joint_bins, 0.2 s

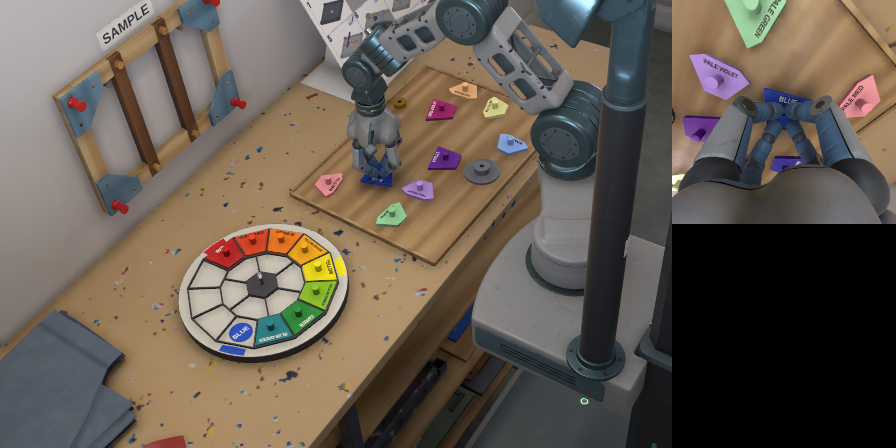R joints 61 -66 35 101 0 44 18, 544 -107 40, 0 0 -100, 98 -22 0, 9, tips 0 -14 157, 14 0 156, 0 14 156, -15 0 156. Torso joints 577. Base. Camera -376 1017 1388, 48 -50 -72, -80 -58 -13

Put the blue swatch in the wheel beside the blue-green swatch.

126 129 118 127 128 139 129 0 128 128 128 128 128 128 128 128 128 128 128 128 128 128 128 128
